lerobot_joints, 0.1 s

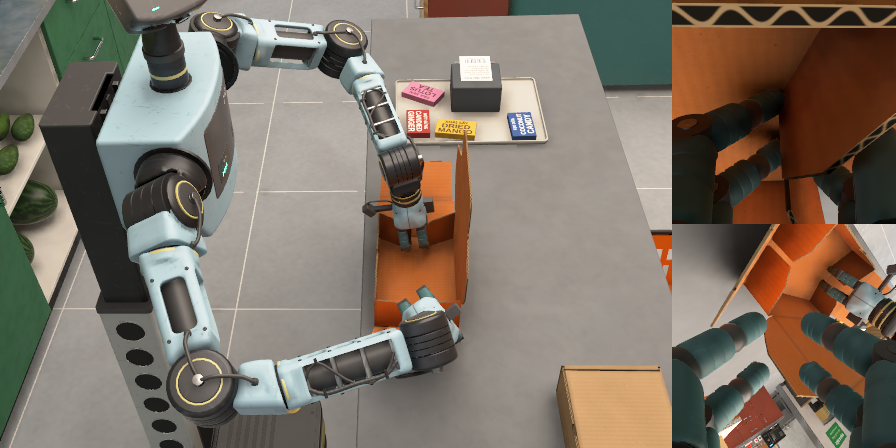R joints 29 64 -26 96 113 -79 -109, 468 -253 1049, 6 74 -67, -59 57 58, 20, tips 19 -18 131, 19 18 131, -19 18 131, -19 -18 131. L joints 71 30 -99 98 61 -75 -17, 457 91 879, 15 5 -99, 2 100 6, 0, tips 18 7 130, 19 -7 129, -19 -4 129, -19 11 132. Torso joints 785. Base. Camera 405 -1112 2070, -7 73 -68, 100 4 -5
{"right_j1.pos": 28.6, "right_j2.pos": 64.1, "right_j3.pos": -26.2, "right_j4.pos": 95.8, "right_j5.pos": 112.7, "right_j6.pos": -79.0, "right_j7.pos": -109.4, "right_grip.pos": 18, "right_thumb_x.pos": 18.8, "right_thumb_y.pos": -18.0, "right_thumb_z.pos": 131.1, "right_index_x.pos": 18.6, "right_index_y.pos": 18.0, "right_index_z.pos": 130.8, "right_middle_x.pos": -18.6, "right_middle_y.pos": 18.0, "right_middle_z.pos": 131.0, "right_ring_x.pos": -18.6, "right_ring_y.pos": -17.9, "right_ring_z.pos": 131.3, "left_j1.pos": 70.6, "left_j2.pos": 29.7, "left_j3.pos": -98.5, "left_j4.pos": 97.5, "left_j5.pos": 60.5, "left_j6.pos": -75.0, "left_j7.pos": -17.0, "left_grip.pos": 0, "left_thumb_x.pos": 17.8, "left_thumb_y.pos": 7.3, "left_thumb_z.pos": 129.9, "left_index_x.pos": 18.6, "left_index_y.pos": -6.7, "left_index_z.pos": 129.0, "left_middle_x.pos": -18.6, "left_middle_y.pos": -3.8, "left_middle_z.pos": 129.0, "left_ring_x.pos": -18.6, "left_ring_y.pos": 11.3, "left_ring_z.pos": 132.4, "t1.pos": 785.4, "forward.pos": 0.0, "left.pos": 0.0, "turn_left.pos": 0.0}

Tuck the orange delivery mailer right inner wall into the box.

{"right_j1.pos": 21.9, "right_j2.pos": 69.6, "right_j3.pos": -26.4, "right_j4.pos": 96.0, "right_j5.pos": 115.9, "right_j6.pos": -74.2, "right_j7.pos": -92.1, "right_grip.pos": 18, "right_thumb_x.pos": 18.7, "right_thumb_y.pos": -17.4, "right_thumb_z.pos": 131.2, "right_index_x.pos": 18.6, "right_index_y.pos": 18.3, "right_index_z.pos": 131.3, "right_middle_x.pos": -18.6, "right_middle_y.pos": 18.9, "right_middle_z.pos": 131.3, "right_ring_x.pos": -18.6, "right_ring_y.pos": -18.2, "right_ring_z.pos": 131.5, "left_j1.pos": 69.8, "left_j2.pos": 29.4, "left_j3.pos": -99.4, "left_j4.pos": 97.2, "left_j5.pos": 58.5, "left_j6.pos": -73.8, "left_j7.pos": -16.1, "left_grip.pos": 0, "left_thumb_x.pos": 18.5, "left_thumb_y.pos": -2.6, "left_thumb_z.pos": 125.8, "left_index_x.pos": 18.6, "left_index_y.pos": 7.1, "left_index_z.pos": 123.0, "left_middle_x.pos": -18.6, "left_middle_y.pos": 7.3, "left_middle_z.pos": 123.0, "left_ring_x.pos": -18.6, "left_ring_y.pos": -9.2, "left_ring_z.pos": 122.9, "t1.pos": 784.6, "forward.pos": 0.0, "left.pos": 0.1, "turn_left.pos": 0.0}
